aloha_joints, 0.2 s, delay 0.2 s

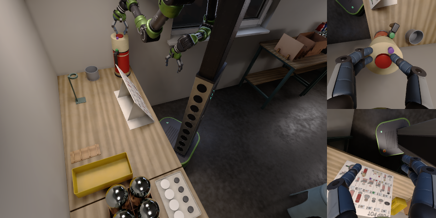R joints -87 -31 129 -41 -97 -94, 163 -47 297, 0 0 -100, -100 9 0, 92, tips 0 -55 146, 12 54 147, -12 54 147. L joints -31 34 75 -38 -94 -115, 627 -31 415, 0 0 -100, 75 67 0, 39, tips 0 29 146, 12 -27 147, -12 -27 147. Torso joints 831. Base. Camera -263 962 1041, 27 -61 -74, -85 -51 11
[-0.545, 0.590, 1.317, -0.667, -1.645, -2.009, 0.31, 0.000, 0.029, 0.146, 0.012, -0.027, 0.147, -0.012, -0.027, 0.147, -1.513, -0.545, 2.250, -0.708, -1.693, -1.636, 0.73, 0.000, -0.055, 0.146, 0.012, 0.054, 0.147, -0.012, 0.054, 0.147, 0.831, 0.000, 0.000, 0.000]

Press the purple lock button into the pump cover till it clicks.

[-0.555, 0.485, 1.521, -0.677, -1.728, -2.063, 0.31, 0.000, 0.029, 0.146, 0.012, -0.028, 0.147, -0.012, -0.028, 0.147, -1.517, -0.545, 2.249, -0.709, -1.695, -1.632, 0.73, 0.000, -0.055, 0.146, 0.012, 0.054, 0.146, -0.012, 0.054, 0.147, 0.831, 0.000, 0.000, 0.000]
